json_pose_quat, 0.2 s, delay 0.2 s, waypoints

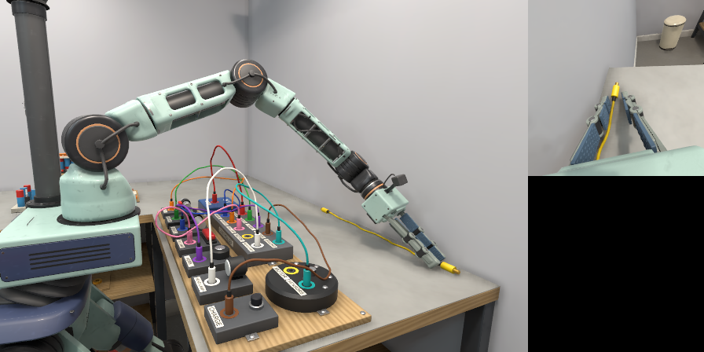R 708 -234 12, 27 -72 -64, -94 -35 -1, 27. Base. Camera 86 -690 309, 40 90 -17, 92 -40 1
{"arm": {"position": [0.708, -0.234, 0.012], "rotation": [0.240, 0.742, -0.519, 0.349], "gripper": 0.027}, "base": [0.000, 0.000, 0.000]}

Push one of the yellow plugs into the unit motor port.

{"arm": {"position": [0.695, -0.235, 0.013], "rotation": [0.235, 0.740, -0.522, 0.352]}}
